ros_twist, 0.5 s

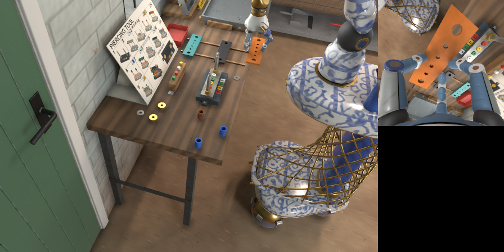R 395 -37 976, -6 1 -100, 100 6 -6, 43, tips 0 -40 146, 16 17 145, -20 15 143. Base. Camera 360 1111 1745, 16 -64 -75, -96 -29 5

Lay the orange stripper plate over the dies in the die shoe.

twist: {linear: {x: 0.000, y: 0.000, z: 0.000}, angular: {x: 0.00, y: 0.00, z: 0.00}}
gripper: {position: 0.028}
thumb: {thumb_x: 0.000, thumb_y: 0.000, thumb_z: 0.000}
index: {index_x: 0.000, index_y: 0.000, index_z: 0.000}
middle: {middle_x: 0.000, middle_y: 0.000, middle_z: 0.000}
cmd_vel: {linear: {x: 0.178, y: 0.087}, angular: {z: 0.000}}
